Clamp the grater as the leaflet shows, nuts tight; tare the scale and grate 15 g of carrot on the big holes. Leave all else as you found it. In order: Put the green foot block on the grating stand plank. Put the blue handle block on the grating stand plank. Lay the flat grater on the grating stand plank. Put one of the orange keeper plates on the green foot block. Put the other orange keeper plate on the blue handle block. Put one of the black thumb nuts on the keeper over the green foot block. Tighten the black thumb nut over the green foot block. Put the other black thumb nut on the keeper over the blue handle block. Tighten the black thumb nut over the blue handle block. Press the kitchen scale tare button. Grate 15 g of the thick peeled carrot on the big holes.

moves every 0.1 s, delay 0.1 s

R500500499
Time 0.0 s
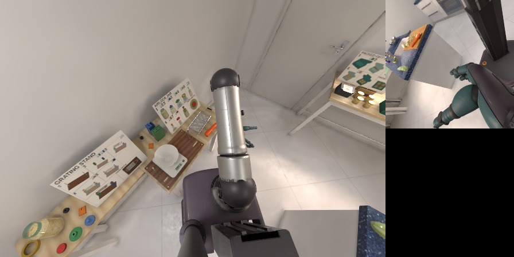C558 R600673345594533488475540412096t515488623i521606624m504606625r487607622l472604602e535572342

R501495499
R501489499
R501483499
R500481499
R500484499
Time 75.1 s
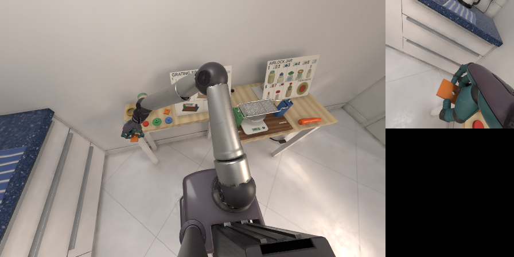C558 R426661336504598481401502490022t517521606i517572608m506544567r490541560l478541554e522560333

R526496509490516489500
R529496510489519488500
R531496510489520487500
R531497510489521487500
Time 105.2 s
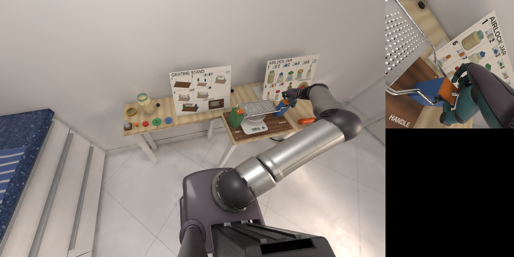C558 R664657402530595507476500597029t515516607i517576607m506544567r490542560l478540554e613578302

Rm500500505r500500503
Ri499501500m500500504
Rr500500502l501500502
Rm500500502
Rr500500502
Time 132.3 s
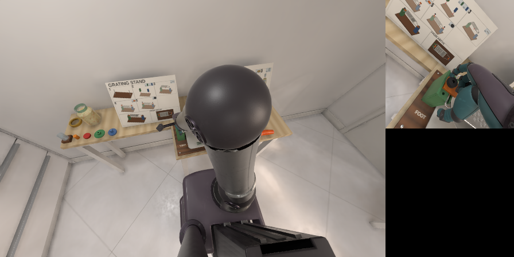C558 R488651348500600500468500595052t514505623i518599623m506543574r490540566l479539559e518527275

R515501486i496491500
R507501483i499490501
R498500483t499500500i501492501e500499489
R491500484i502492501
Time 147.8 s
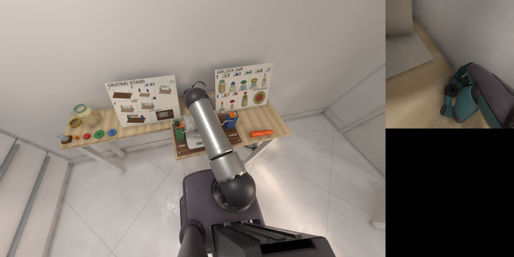C558 R497691439499600500440499580012t518528606i517566608m507545563r490542556l478542551e511594344

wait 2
R503486497
R507474494
R518462484500502500500
R530458473500503500500e502450484
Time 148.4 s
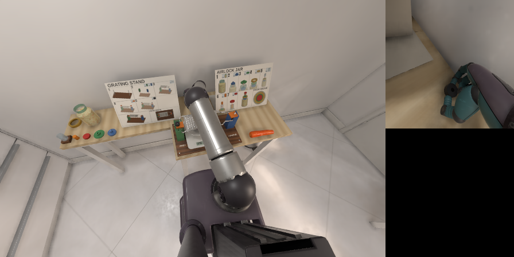C558 R498689439499600501440499580012t518528606i517566608m507545563r490542556l478542551e511591343

R541459464500505500500
R547462459500505500500
R551466457499506499500
R552469455499506499500
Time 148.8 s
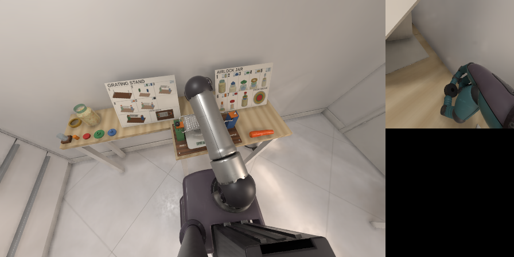C558 R508676430499600501443499582012t518528606i517566608m507545563r490542556l478542551e513574338

R553470454499507499500e516455476
R553471454499507500500e517458476
R554471454499507500500e517462475
R554472454499507500500e518464475
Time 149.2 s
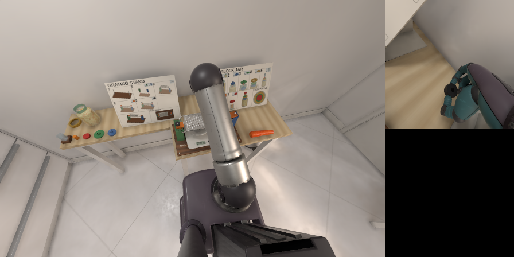C558 R526666415500600501450499586012t518528606i517566608m507545563r490542556l478542551e519556329

R554472454499507500500e519466474
R553472454499507500500e519468473
R553472454500506500500e519471472
R553472454500506500500e518473472
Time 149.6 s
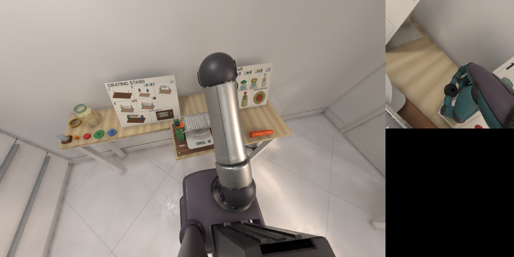C558 R540658403500600501455499590012t518528606i517566608m507545563r490542556l478542551e523548322

R553473454500506500500
R553474454499507500500
R554477453499507500500
R553482454499507500500
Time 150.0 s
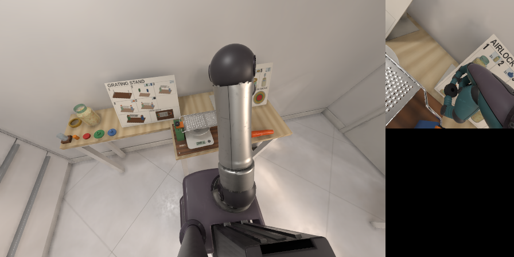C558 R556650390500600501462499592012t518528606i517566608m507545563r490542556l478542551e529540314

R543494462499506500500
R531506473
R518510484
hold
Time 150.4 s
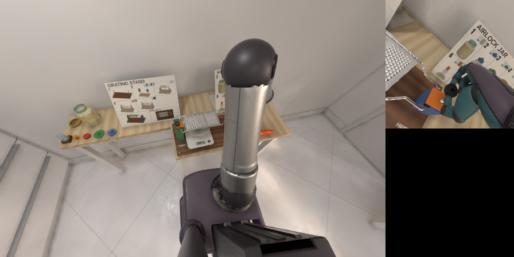C558 R570647378500600500468500595012t518528606i517566608m507545563r490542556l478542551e535536309

R504503496500501500500
R501500498
hold
hold
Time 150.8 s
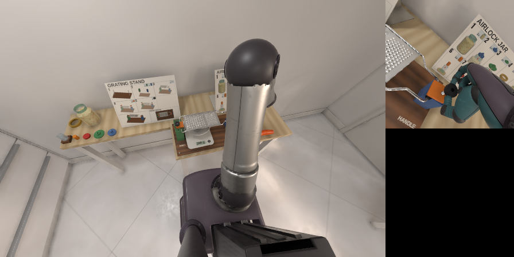C558 R572649376500600500469500595012t518528606i517566608m507545563r490542556l478542551e536536310

hold
hold
R499500499
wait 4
R501501500
R501503500
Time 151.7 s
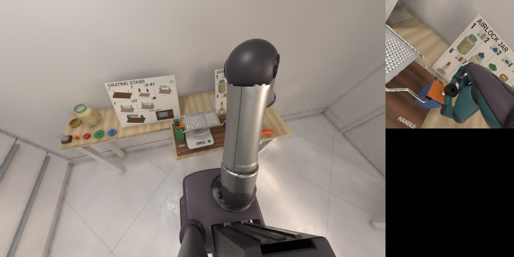C558 R572649376500600500469500595012t518528606i517566608m507545563r490542556l478542551e536536310

R501505500
R501506500
R501507500
R501506500
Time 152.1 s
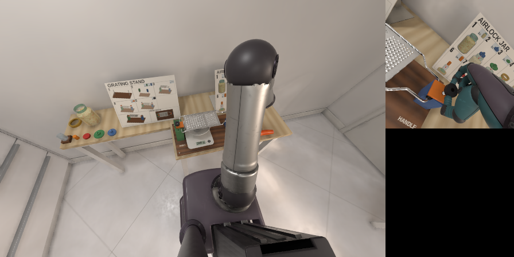C558 R572651376500600500469500595012t518528606i517566608m507545563r490542556l478542551e536537311

R500506500
R500506499
R500506499
R501506499
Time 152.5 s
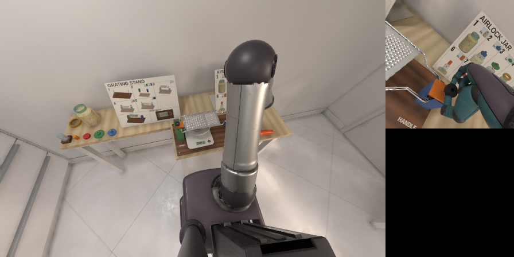C558 R572652376500600500469500595012t518528606i517566608m507545563r490542556l478542551e537538312

hold
R500503499
R500501499
hold
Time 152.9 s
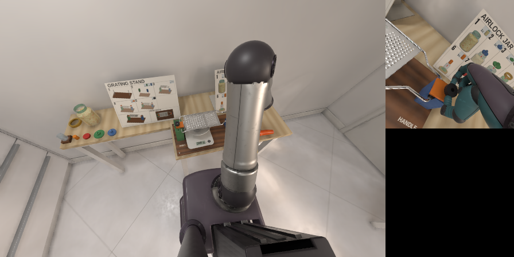C558 R572654376500600500469500595012t518528606i517566608m507545563r490542556l478542551e537538313

hold
Rt499503499r500501499
Rt500501499i501497499
Rt500499500i500501500r500499500
Rt500497500i500503500r500499500
Rt499495501i499504500
Rt497486503i498514502m500499504r500499502l501498502
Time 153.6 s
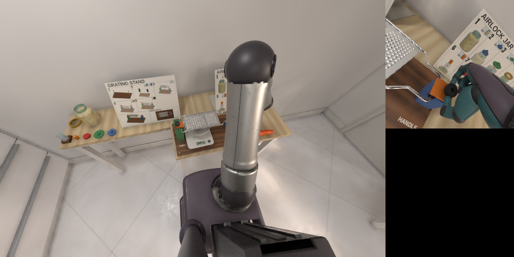C558 R572654376500600500469500595017t518525607i517569608m507545563r490541556l478542551e537539313

R500499499t498485511i498520515m500498507r500499506l501497503
Rt499484515i499513514m500498507r500500505l500498505
Rt500491512i500504509m500500506r500500503
Ri500502503m500501504r500500502l501500503
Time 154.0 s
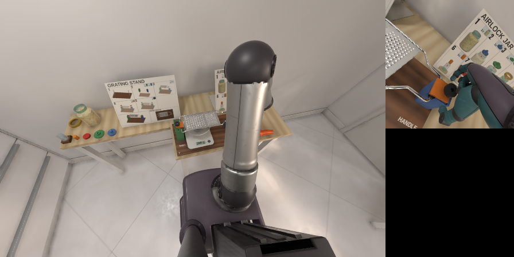C558 R572654376500600500469500595043t516507620i515587622m507543570r490541561l478539555e537539313

Rm500501503r500500502l501500502
Rt500499500r500500502
Rt499499500r500500502l500500502
Rr500500502
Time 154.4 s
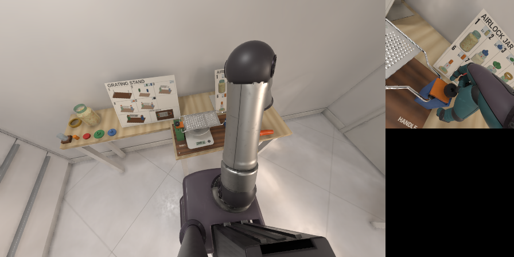C558 R572654376500600500469500595047t516505623i515589624m507544574r490541564l479539558e537538313

R501499498r500500502e497501502
R501498498
R501497497
R501496496500499500500
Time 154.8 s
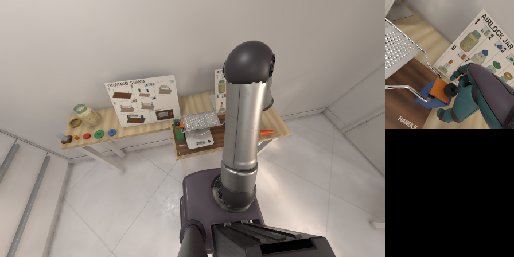C558 R572654376500600500469500595047t515504623i515589624m507544574r490540566l479539559e536539314

R502495495
R502493494
R502492494
R502492494
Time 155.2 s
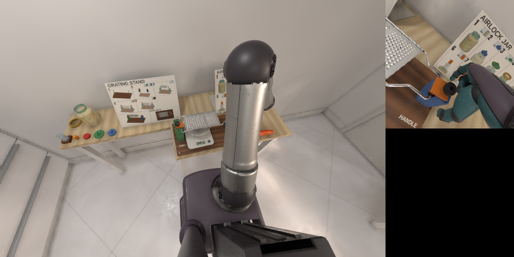C558 R573652375500600500468500595047t515504623i515589624m507544574r490540566l479539559e536538313

R502492494
R502492491
R503492487
R508494484
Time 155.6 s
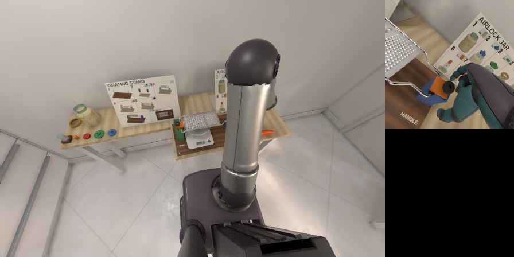C558 R573650373500600500468500595047t515504623i515589624m507544574r490540566l479539559e536536310

R515497484
R518499485
R518499485
R513499483i500493501
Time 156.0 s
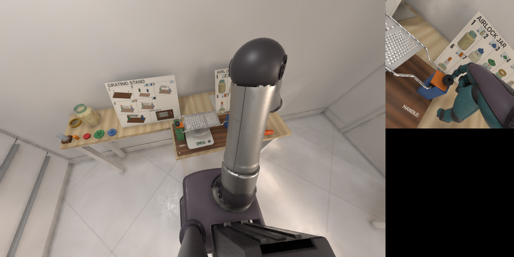C558 R577649369500600500468500595050t515504623i515596623m507544574r490540566l479539559e538535308

R506499481i500490501
R498500482i501489501
R490500483t499500500i502490501
R484501488i502494500
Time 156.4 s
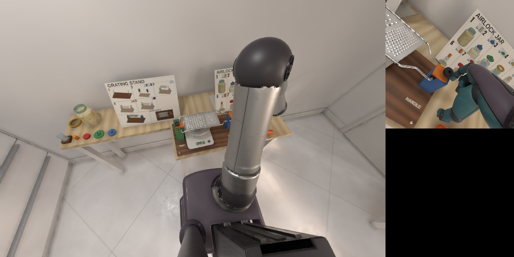C558 R579649364500600500469500595046t515504623i513588624m507544574r490540566l479539559e539534307

R480500493i502498500
R481500500i500503500
R483500505t501500500i500506500
R489500511i500507500
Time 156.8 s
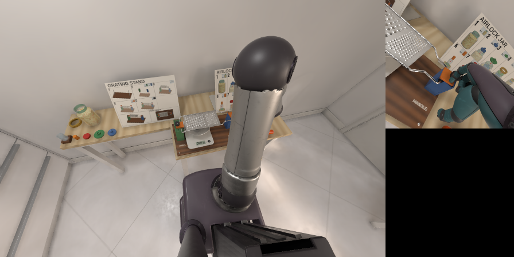C558 R573649362500600500468500595044t514504623i515583624m507544574r490540566l479539559e538532303

R494500515e493505508
R503500517i499509499
R511500516i498510499
R518499513i497511499
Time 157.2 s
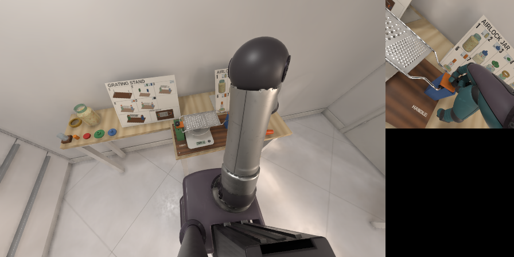C558 R571649367500600500467500594045t515504623i518585624m507544574r490540566l479539559e537534306

R524499508i497510499
R525499500i495503499
R521500492i496497500
R514500486i496493501
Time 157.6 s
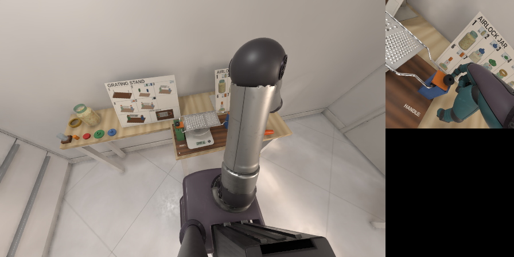C558 R576649368500600500467500595052t515504624i515600623m507544574r490540566l479539559e538535308

R507500483i499491501
R499500482t499500500i500489501
R491500483i502489501
R485500487i503490501
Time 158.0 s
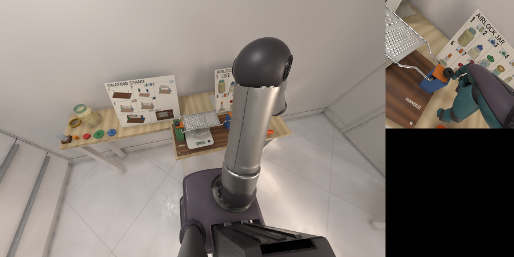C558 R578649364500600500469500595048t514504624i512591623m507544574r490540566l479539559e539534306

R479500492
R479500499i503499501
R483500505i502502501
R489500511t501500500i501504501
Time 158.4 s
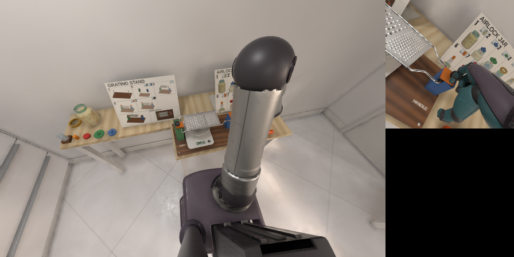C558 R573649362500600500468500595044t514504623i515583624m507544574r490540566l479539559e538532303

R495500515i500505500
R503500516i499506500
R511500516i499509499
R518500512i498511499e502508515
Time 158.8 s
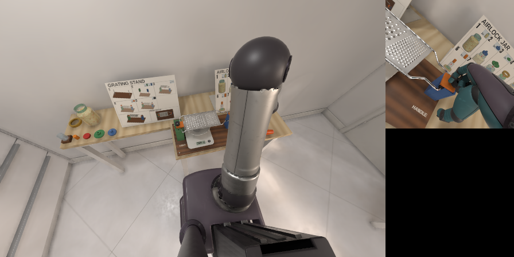C558 R571649366500600500467500595043t515504624i518582625m507544574r490540566l479539559e537533304

R524499508i498512499e504508515
R524499504i495508499
Ri495499499
Ri496494500
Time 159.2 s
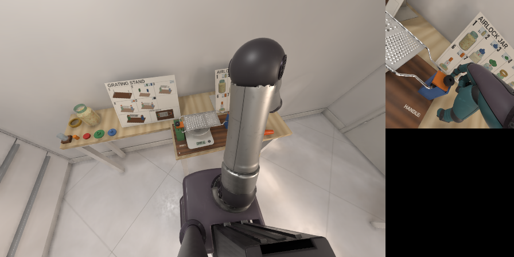C558 R576649369500600500467500594052t515504624i517599623m507544574r490540566l479539559e538535308

Ri497492500
Rt499500500i498492501
Rt500499500i500493501
Ri501493501
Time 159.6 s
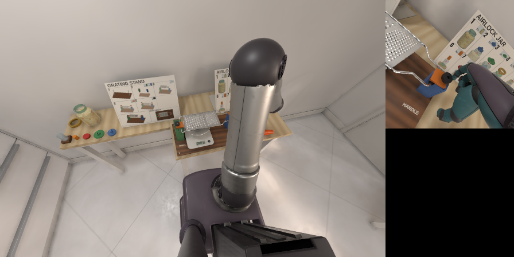C558 R577649369500600500468500595049t514504624i512593623m507544574r490540566l479539559e538536309

R504500495t501500500i502494501
R507500491t499500500i502493501
R507500486t499500500i503493501
R503500483i503493501
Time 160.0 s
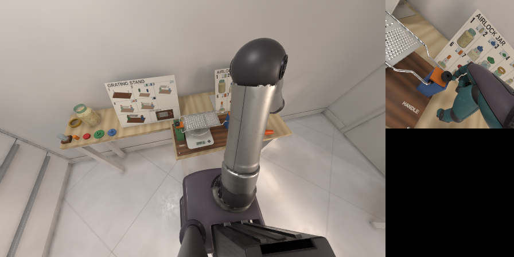C558 R578649368500600500469500595048t514504624i513591624m507544574r490540566l479539559e539535309

R496500482i503494500
R490500483
R484500487
R480500493t501500500
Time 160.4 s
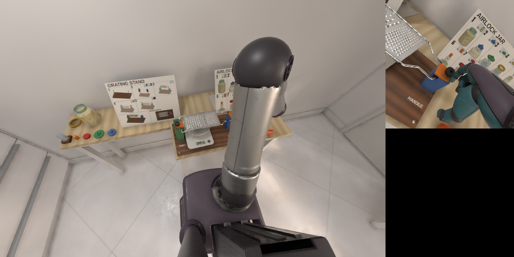C558 R578649363500600500469500595045t514504624i515584624m507544574r490540566l479539559e539534306

R481500500i500503501
R483500506i500506501
R489499511i499506500
R495499515i499507499
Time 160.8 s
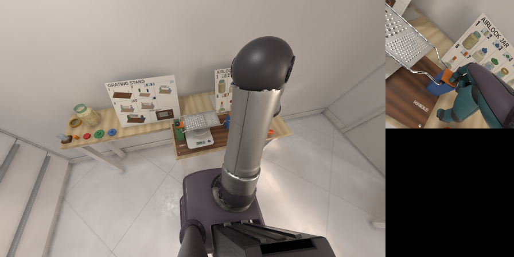C558 R572650363500600500468500595045t515504624i516583625m507544574r490540566l479539559e537533303

R503499517i499509499
R511499516i498511499
R518499513i497510499
R524499508i497509499
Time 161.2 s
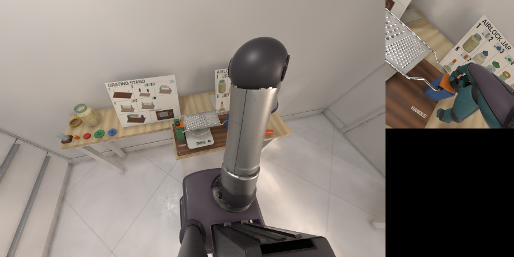C558 R572650367500600500467500594048t515504624i518590624m507544574r490540566l479539559e537534306

R525499500i496502499
R521500492i496496500
R514499486i497493501e503500500
R507500483t499500500i498491501
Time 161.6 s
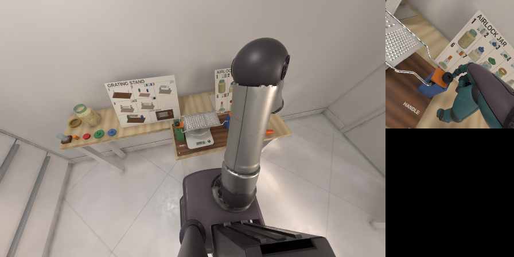C558 R578650367500600500468500595052t515504624i513599623m507544574r490540566l479539559e539535308

R499500482i500490501
R491500483i502489501
R485500486i503490501
R479500491i503493501
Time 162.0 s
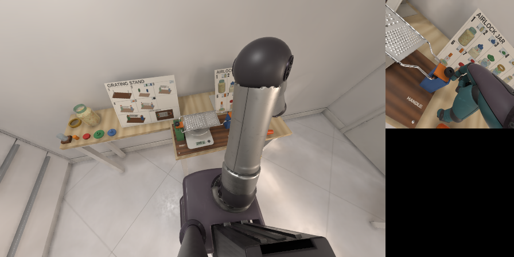C558 R577650363500600500469500595046t514504624i513586624m507544574r490540566l479539559e539534305

R479500499
R482500505i502501500
R489500511i501504500
R495500515t501500500i501505500
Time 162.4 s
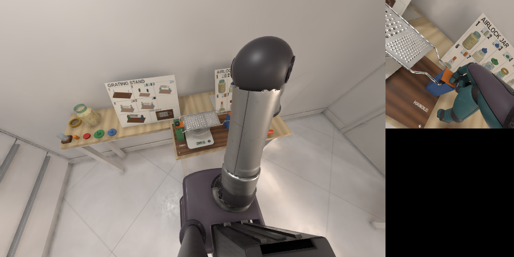C558 R572650363500600500468500595045t514504624i516583624m507544574r490540566l479539559e538532303

R504500516i500506500
R511499516i499509500
R518499513i498509500
R524499508i495510499
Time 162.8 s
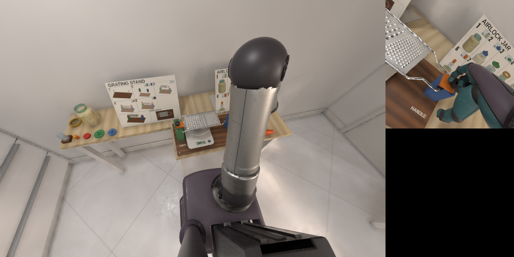C558 R572650368500600500467500594048t515504624i520589625m507544574r490540566l479539559e538534307

R527500500
R523500492
R516500485i497494501e504500501
R507499481i499492501
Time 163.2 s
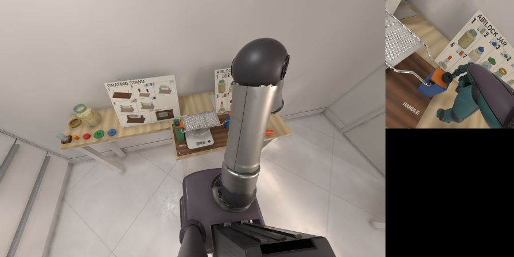C558 R578650368500600500468500595052t515504624i514598623m507544574r490540566l479539559e539535308

R498500481i500492501
R490499483t499501500i502493500
R484500487t500501500i502495500
R480500492i502498500
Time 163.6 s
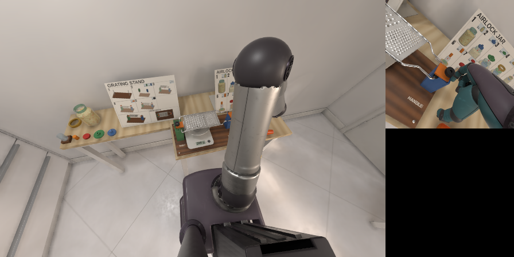C558 R578650363500600500469500595046t514504624i513587624m507544574r490540566l479539559e539534307

R479500499t499500500i502501501
R481500506t500500499i502502500
R488500512t501500500i502504500
R494500517i501505500
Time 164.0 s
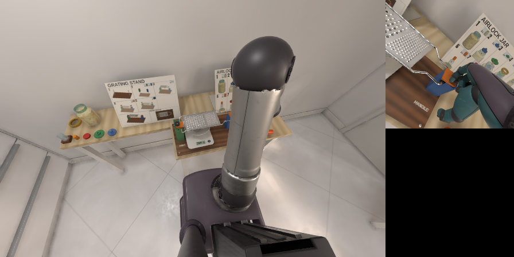C558 R571650363500600500468500595044t515505623i516584624m507544574r490540566l479539559e537533303

R503499520i500507500
R509499523i499509500
R511499520i498510499
Ri498512499
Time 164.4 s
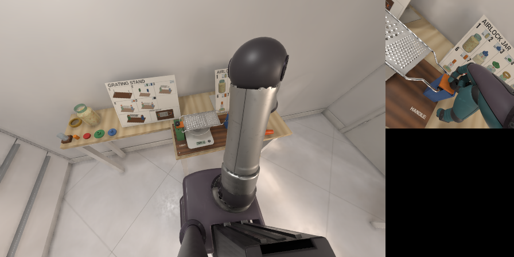C558 R571650368500600500467500594044t515504624i519582625m507544574r490540566l479539559e537534306

Ri496512499
Ri496504499
Ri498497500
Ri500495501
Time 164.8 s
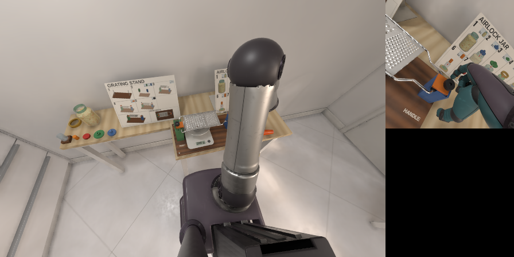C558 R573650371500600500468500595049t515505624i515595623m507544574r490540566l479539559e537535308

Rt500500499i501494498
R500501503t500506493i501486484
R499503508t500511484i500491492
R498505511t500510485i500502504
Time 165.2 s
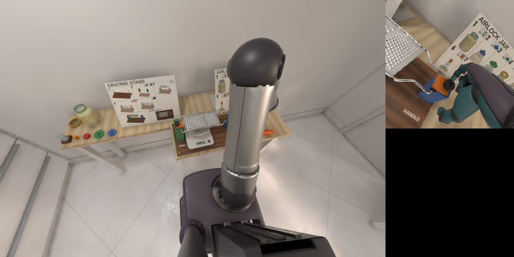C558 R573650371500600500468500595039t516509619i515583615m507544574r490540566l479539559e537535308

R497507513t501510490e496508513
R497509512t500501503i501492496e496509514
R498509509t499500505i501485489m500500498r500500498l500501499
R499509504t500501498i500496490m500500501r500499500l501500500
